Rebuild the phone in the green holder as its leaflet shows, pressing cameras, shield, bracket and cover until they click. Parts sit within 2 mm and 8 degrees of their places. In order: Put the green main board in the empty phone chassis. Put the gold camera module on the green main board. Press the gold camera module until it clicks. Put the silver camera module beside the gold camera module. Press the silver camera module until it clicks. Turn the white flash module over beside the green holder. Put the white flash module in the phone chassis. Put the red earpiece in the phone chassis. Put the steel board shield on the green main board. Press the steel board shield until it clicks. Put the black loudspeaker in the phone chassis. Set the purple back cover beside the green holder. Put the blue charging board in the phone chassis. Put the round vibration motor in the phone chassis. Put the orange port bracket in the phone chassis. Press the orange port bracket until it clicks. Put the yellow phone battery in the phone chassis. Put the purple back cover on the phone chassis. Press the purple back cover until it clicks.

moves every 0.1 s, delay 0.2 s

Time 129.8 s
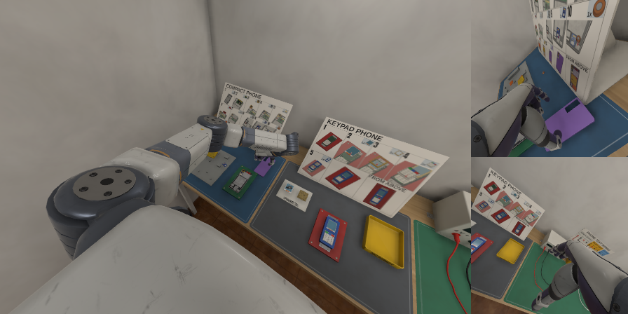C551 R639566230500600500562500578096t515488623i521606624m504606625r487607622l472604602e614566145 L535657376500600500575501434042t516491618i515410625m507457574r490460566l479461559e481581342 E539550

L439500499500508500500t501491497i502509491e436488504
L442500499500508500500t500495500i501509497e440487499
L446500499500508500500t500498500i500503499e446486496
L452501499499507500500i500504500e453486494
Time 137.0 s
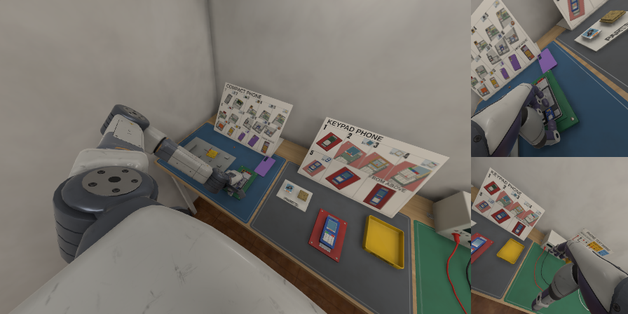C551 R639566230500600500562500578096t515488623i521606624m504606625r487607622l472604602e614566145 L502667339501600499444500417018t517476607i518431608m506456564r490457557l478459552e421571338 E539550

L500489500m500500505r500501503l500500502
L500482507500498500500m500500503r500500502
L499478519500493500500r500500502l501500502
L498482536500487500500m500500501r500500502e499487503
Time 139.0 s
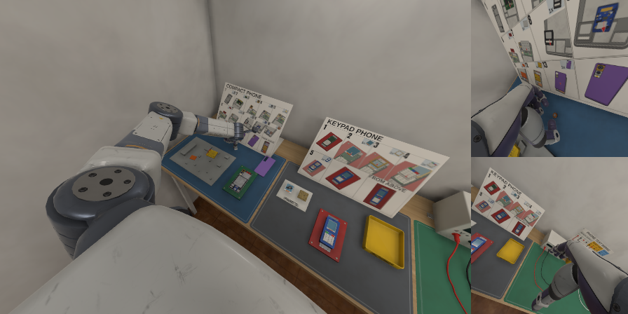C551 R639565230500600500562500578096t515488623i521606624m504606625r487607622l472604602e614565145 L499665410500600500527500404017t517475607i517431608m506457574r490460566l479461560e445573346 E539550

hold
L500502500t501495500i501505500
L500505500
L500507500500500501500i500505500
L501507500i500502500
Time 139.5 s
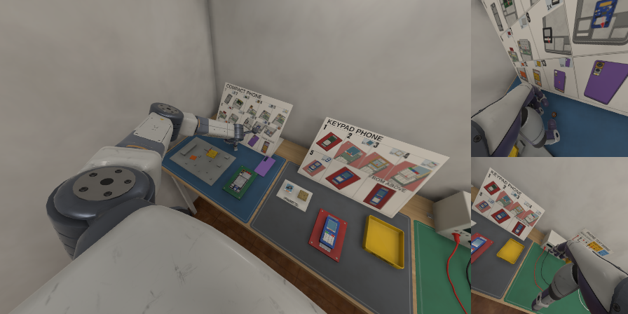C551 R639565230500600500562500578096t515488623i521606624m504606625r487607622l472604602e614565145 L499666410500600500527500404015t517475607i517431608m506457574r490460566l479461560e446574346 E539550

L501506500t499501500
L500505500t500501499i501503499m500500499r500500499l500500499
L499503500t500499500i500501500m500500501r500500501l499500500
L500503500t500498499i500502499m500499500r500500499l500500499
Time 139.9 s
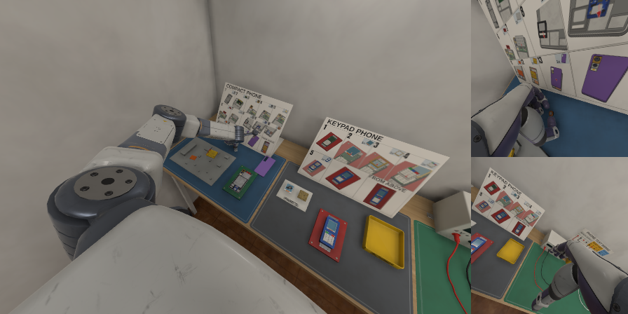C551 R639565230500600500562500578096t515488623i521606624m504606625r487607622l472604602e614565145 L499669410499600500527500404009t518470607i518436608m506457574r490460566l479461560e448576346 E539550

Lt500499500i500499500m500500501r500500501l500500501
Li500499500
hold
hold
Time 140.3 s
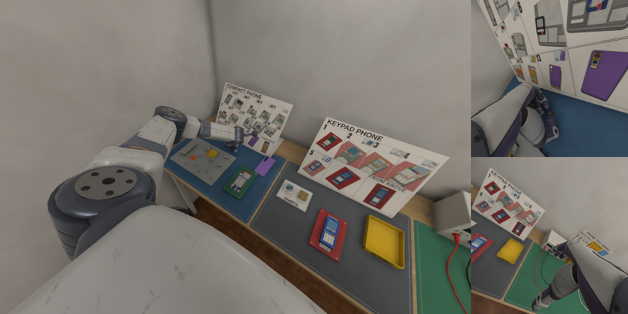C551 R639565230500600500562500578096t515488623i521606624m504606625r487607622l472604602e614565145 L499670410500600500527500404008t518470606i518437607m506456574r490460566l479461559e448576346 E539550

Lt500495500i500505500
hold
hold
Lt500498500i501505500
Li501505500
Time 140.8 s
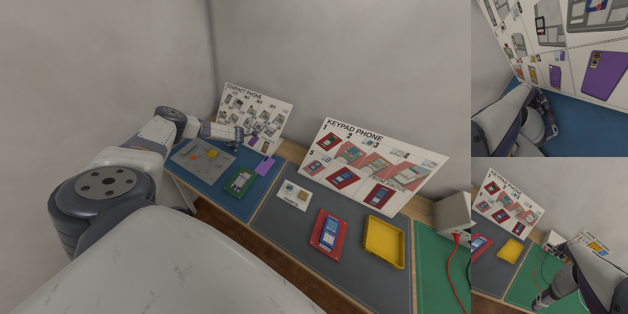C551 R639565230500600500562500578096t515488623i521606624m504606625r487607622l472604602e614565145 L499670410500600500527500404002t518466606i518440608m506457574r490460566l479461560e448576346 E539550

Lt500503500i501505500
Lt500501499i500501499r500500499l500500499
Lt500497498i500502498m500500497r500500497l501500497
L500497500
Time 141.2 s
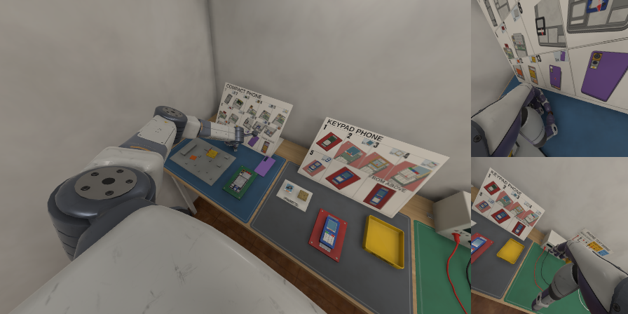C551 R639565230500600500562500578096t515488623i521606624m504606625r487607622l472604602e614565145 L499670410500600500527500404001t518467607i519445608m506457574r490460566l479461560e448576346 E539550

L500490500i500504498m500500497r500500497e497491502
L500479498500501500500i501504498m500500497r500500497l500500497
L500470493500502500500t500496498m500500497r500500497
L501471480500507500500m500500497r500500497
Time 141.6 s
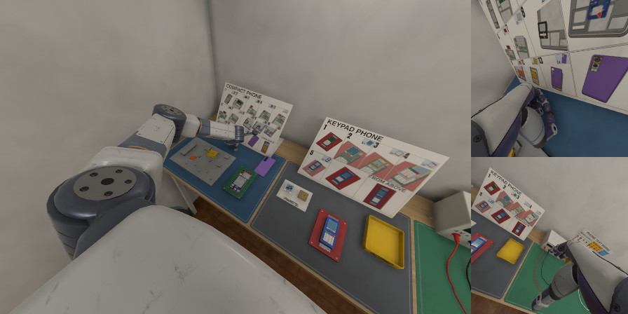C551 R639566230500600500562500578096t515488623i521606624m504606625r487607622l472604602e614566145 L499667410500600500527500404000t518466606i519444608m507457571r490460563l479461557e448575346 E539550

L503481461500514500500m500500497r500500497l500499498
L503492447499518500500
L503498441499520500500m500500497r500499498e472492493
L504500440500520500500m500499498l500499499e476493493
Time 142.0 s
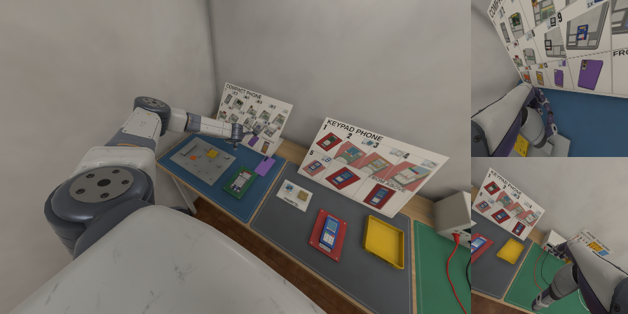C551 R639566230500600500562500578096t515488623i521606624m504606625r487607622l472604602e614566145 L500657398500600501513501401000t517466606i519444608m507457567r490460559l479460554e438568346 E539550

L505501441500520500500
L505501441499520500500m500499499r499499499l500499499
L504501440499521500500
L503500443499520499500
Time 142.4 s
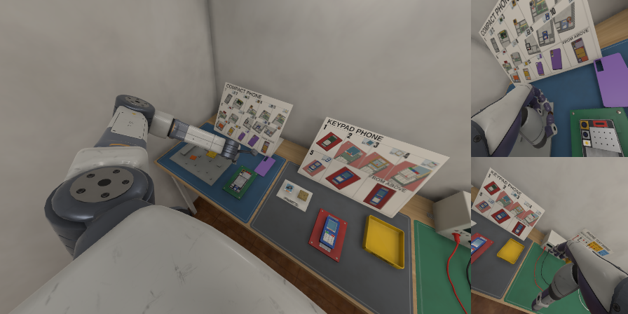C551 R639565230500600500562500578096t515488623i521606624m504606625r487607622l472604602e614565145 L501657373499600501483501401001t517466606i519444608m507456565r491459558l478459553e427566342 E539550

L503501446499519499500
L503502452499516500500e497503497
L504504458499514500500e501504499
L503508469500511500500e504506500
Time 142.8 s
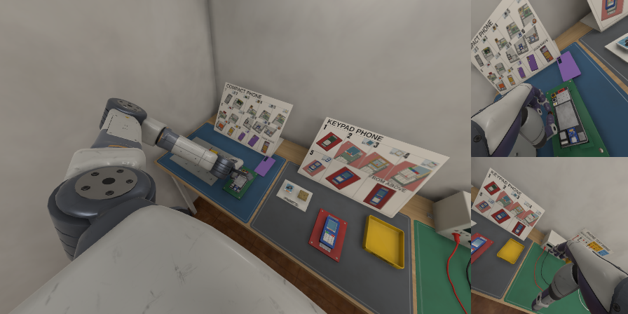C551 R639565230500600500562500578096t515488623i521606624m504606625r487607622l472604602e614565145 L503657349500600501456501410001t517466606i519444608m507455564r490459557l478459552e421567339 E539550

L501515480500507500500
L501517489499504500500
L500514497
L500509500
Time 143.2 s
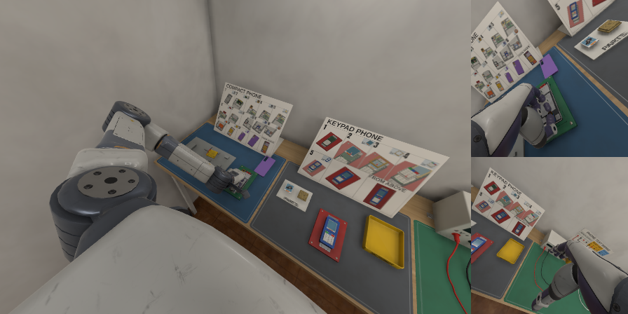C551 R639565230500600500562500578096t515488623i521606624m504606625r487607622l472604602e614565145 L504661337500600501444501417001t517466606i519444608m507455564r490459557l478459552e422569339 E539550

hold
hold
hold
L500500501
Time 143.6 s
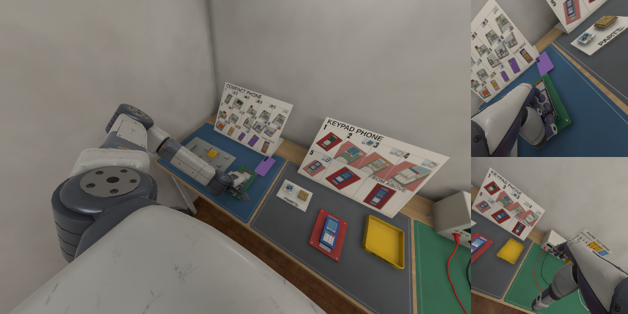C551 R639565230500600500562500578096t515488623i521606624m504606625r487607622l472604602e614565145 L504665336500600500443500418001t517466606i519444608m507455564r490459557l478459552e423571339 E539550

L501502501
L501503501
L501503500
L500503500
hold
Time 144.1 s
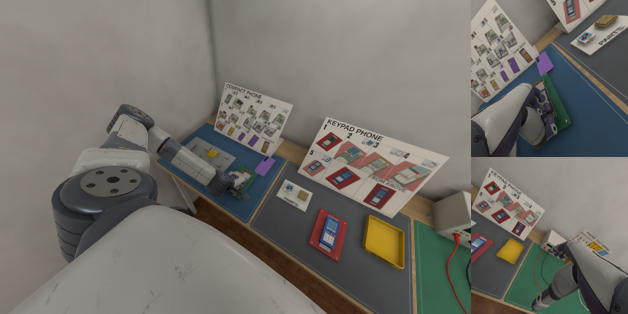C551 R639565230500600500562500578096t515488623i521606624m504606625r487607622l472604602e614565145 L504665337500600500443500418001t517466606i519444608m507455564r490459557l478459552e424572339 E539550

L500502500
L500502500
L500502500
hold
